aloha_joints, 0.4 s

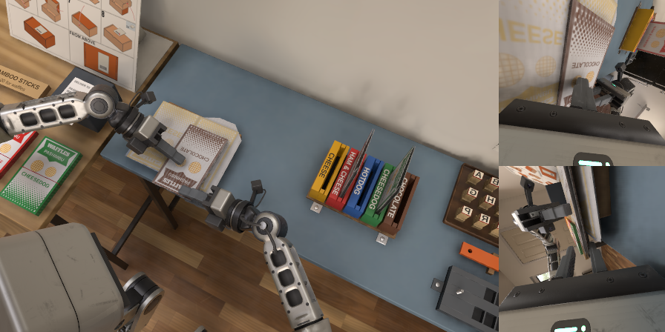R joints 64 29 -75 92 -46 45 -161, 412 86 42, -21 94 -26, 5 -25 -97, 26. L joints 72 65 -74 104 122 -53 38, 463 163 46, 17 -77 -61, 14 -60 79, 0. Torso joints 193. Base. Camera 254 -224 906, 32 26 -91, 63 -77 0
[1.263, 1.139, -1.296, 1.820, 2.122, -0.933, 0.664, 0.00, 1.118, 0.509, -1.315, 1.613, -0.804, 0.792, -2.813, 0.24, 0.193, 0.000, 0.000, 0.000]

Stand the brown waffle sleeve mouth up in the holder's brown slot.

[1.295, 1.159, -1.272, 1.825, 2.136, -0.983, 0.686, 0.00, 1.128, 0.505, -1.316, 1.617, -0.807, 0.786, -2.799, 0.00, 0.194, 0.000, 0.000, 0.000]
